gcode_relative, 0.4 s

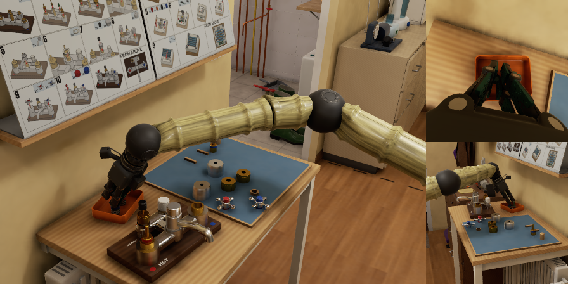R 1062 -181 57, 47 -17 -86, -35 -94 0, 10. Base. Camera 577 797 781, 19 -87 -46, -97 -23 3

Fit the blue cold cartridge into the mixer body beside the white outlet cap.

G91 G1 X-0.7 Y-0.6 Z14.6 A0.0 B0.0 C0.0 S29.6
